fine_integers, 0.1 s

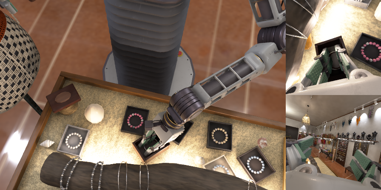R 494 -135 1320, 57 78 26, 82 -55 -12, 112. L 614 139 815, 39 -36 -85, -69 -72 -1, 21. Camera 842 172 1680, -42 -11 -90, -25 97 0
49409,-13482,132032,-14139,-6119,-17190,11191,61379,13943,81486,26409,-10591,7606,2089

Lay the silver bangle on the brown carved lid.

49426,-13479,132027,-14144,-6123,-17187,11194,61391,13912,81468,26404,-10593,7615,2508
